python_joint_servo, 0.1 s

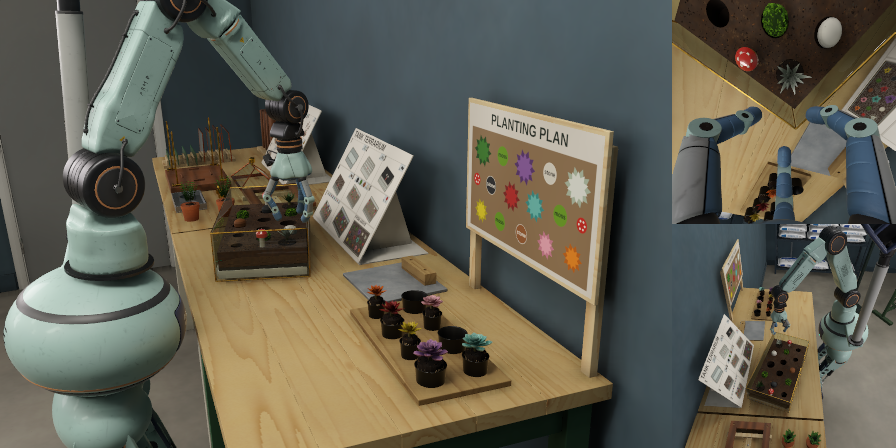R joints -23 19 117 -2 39 31, 391 167 162, 1 1 -100, 99 -10 1, 58, tips 0 -37 147, 32 18 146, -32 19 146. Torso joints 317. Base. Camera 60 -1293 626, 27 91 -32, 95 -30 -4
arm.servo_j([-0.401, 0.332, 2.048, -0.043, 0.685, 0.534])
arm.gripper.move(0.058)
arm.move_thumb(0.000, -0.037, 0.147)
arm.move_index(0.032, 0.018, 0.146)
arm.move_middle(-0.032, 0.019, 0.146)
torso.move(0.317)
base.move(0.000, 0.000, 0.000)

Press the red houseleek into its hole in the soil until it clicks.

arm.servo_j([-0.281, 0.308, 2.061, -0.033, 0.694, 0.399])
arm.gripper.move(0.059)
